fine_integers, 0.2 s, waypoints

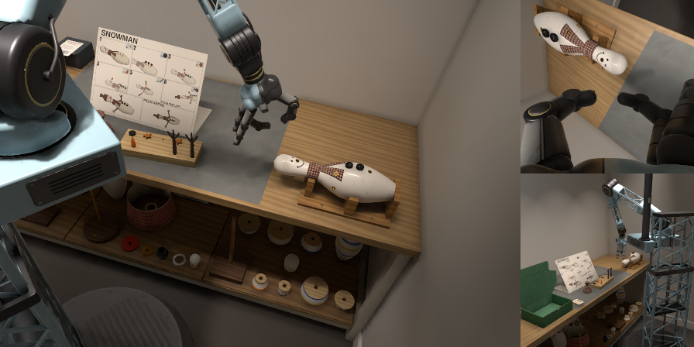R 681 39 233, 38 -24 -89, -74 49 -45, 33, tips 0 -29 158, 30 124 157, 0 27 160, -30 124 157. Base. Camera 23 -619 961, 48 51 -71, 79 -61 10
68056,3930,23267,-13513,25111,-5859,3259,0,-2926,15792,3034,12438,15727,0,2663,16015,-3034,12443,15689,0,0,0

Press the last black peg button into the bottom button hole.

64555,8537,22862,-14623,24638,-6454,3285,0,-2986,15824,3034,12458,15757,0,2673,16007,-3034,12446,15685,12,1,-2
